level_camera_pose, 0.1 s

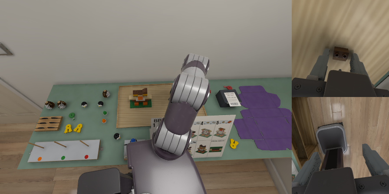R 388 625 -178, 0 100 0, 16 0 -99, 94. L 232 830 480, 1 100 1, 32 0 -95, 48. Base. Head 81 57. Camera 864, 0 84 55, 100 0 0
R597656206500600500516500401094 L558707370501600501532500405048 B500500500 E500500

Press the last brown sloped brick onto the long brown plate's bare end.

L558710370501600500532500405044 E499500
